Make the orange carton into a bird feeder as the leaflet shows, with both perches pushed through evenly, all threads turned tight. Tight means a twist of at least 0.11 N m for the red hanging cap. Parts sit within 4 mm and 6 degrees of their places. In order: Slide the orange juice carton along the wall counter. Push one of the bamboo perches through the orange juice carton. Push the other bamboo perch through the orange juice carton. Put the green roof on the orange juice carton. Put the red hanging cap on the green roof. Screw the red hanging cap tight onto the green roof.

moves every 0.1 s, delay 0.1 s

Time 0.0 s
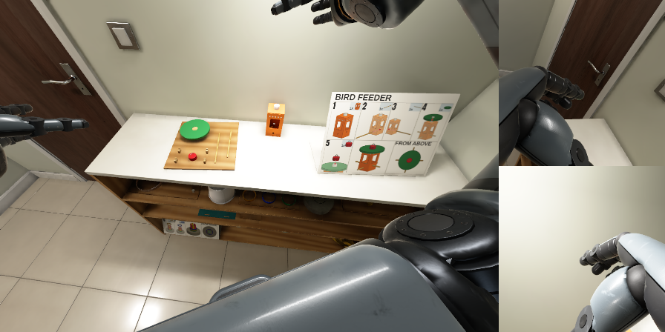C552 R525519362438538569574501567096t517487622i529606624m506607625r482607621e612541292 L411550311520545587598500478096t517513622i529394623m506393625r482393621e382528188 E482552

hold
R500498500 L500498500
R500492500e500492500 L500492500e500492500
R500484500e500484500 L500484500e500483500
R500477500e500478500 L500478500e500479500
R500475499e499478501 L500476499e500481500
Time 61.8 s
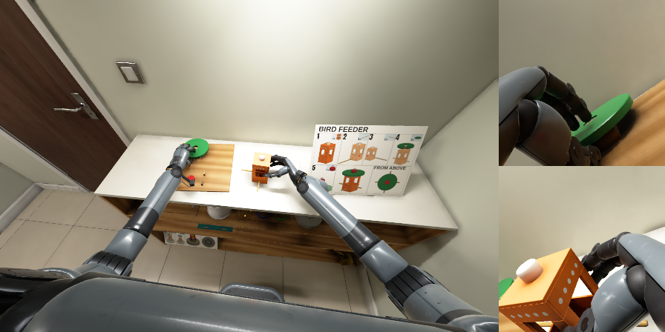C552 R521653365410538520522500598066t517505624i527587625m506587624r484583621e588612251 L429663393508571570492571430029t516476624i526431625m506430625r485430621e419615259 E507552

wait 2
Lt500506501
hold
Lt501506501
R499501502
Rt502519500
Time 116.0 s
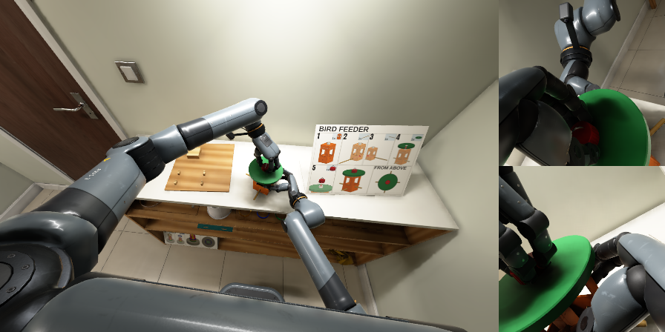C552 R524652349421539547551500586066t517505624i527587625m506588625r484582621e565622219 L515635353501600499424501565023t517473623i525435624m506432625r486457556e438575309 E507552

Ri501490500 L500499500500502500500
Ri501490500 L500499500500506500500
Ri501490500 L500499500501510500500
Ri501490500 L500499500501512500500
Ri501490500 L500499500500510500500
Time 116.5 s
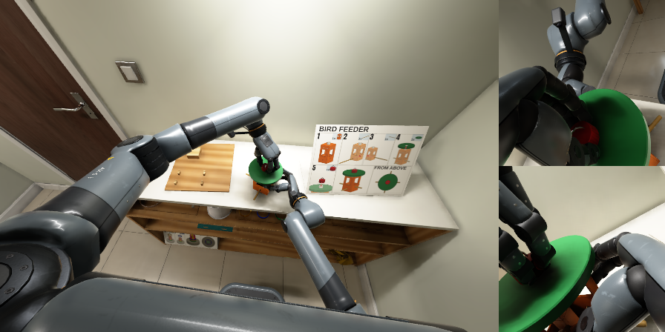C552 R524652349421539547551500586066t517505624i527587625m506588625r484582621e565622219 L515635353501600500431501572023t517473623i525435624m506432625r486457556e441574310 E507552

Ri501490500 L500499500500506500500
Ri501490500
Ri501490500
Ri501490500
Ri501490500 L500499500500501500500
Ri501490500 L500499500500505500500
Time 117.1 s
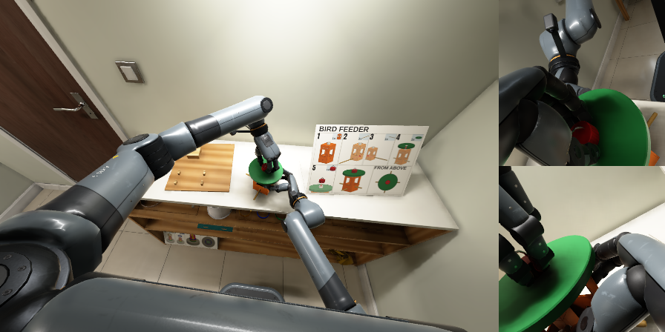C552 R524652349421539547551500586066t517505624i527587625m506588625r484582621e565622219 L515635353501600500437501577023t517473623i525435624m506432625r486457556e444573311 E507552

Ri501490500 L499499500500510500500
Ri501490500 L499499500500516500500
Ri501490500 L500499500500519501500
Ri501490500 L500499500500516501500e521490502
Ri501490500 L500499500500511500500
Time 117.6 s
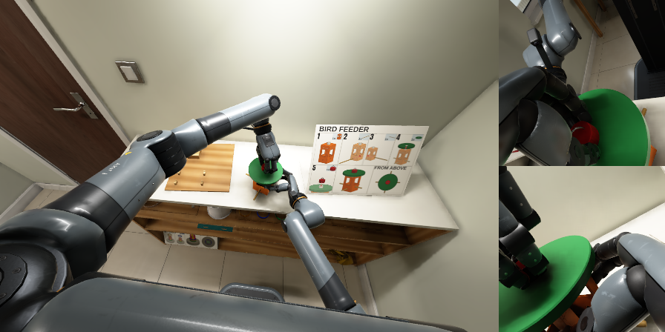C552 R524652349421539547551500586066t517505624i527587625m506587625r484582621e565622219 L515635353501600500457501590023t517473623i525435624m506433625r486457556e451571311 E507552

Ri501491500m500493499
Ri501490500
Ri501490500
Ri501491500 L500499500
Ri501491500 L500499500500502500500
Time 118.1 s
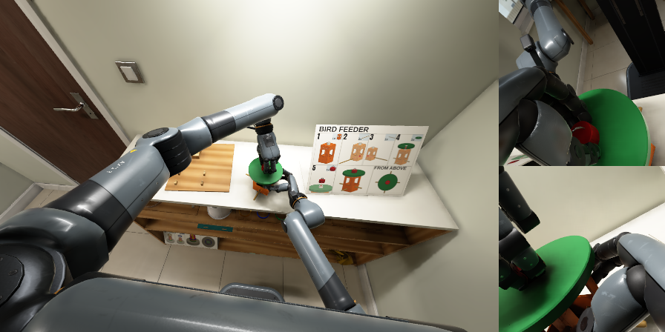C552 R524652349421539547551500586067t517504624i527587625m506588624r484582621e565622219 L515635353501600499463501593023t518473623i525435624m506433625r486457556e455570312 E507552

Ri501491500 L500499500500506500500t500473490m500518492
Ri501491500 L500499500500509500500
Ri501491500 L500499500501511500500
Ri501491500 L500499500501510500500
Ri501491500 L499499500500506500500
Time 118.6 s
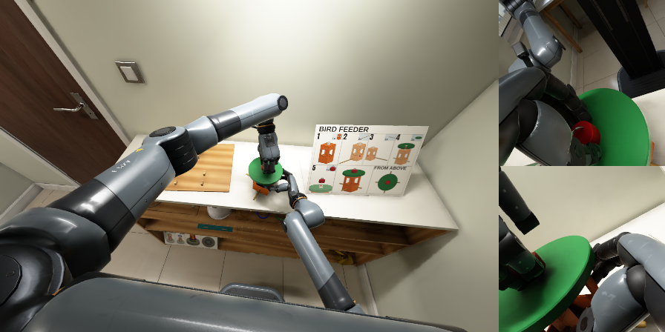C552 R523652349421539547551500586067t517504624i527587625m506587624r484582621e564622219 L515635353501600500475500597023t518474623i525435624m506434624r486457556e459569311 E507552

Ri501491500
Ri501491500
Ri501491500
Ri501491500 L499499500500502501500t497472490m500516493
Ri501491500 L500499500500506501500
Ri501491500 L500499500500510500500
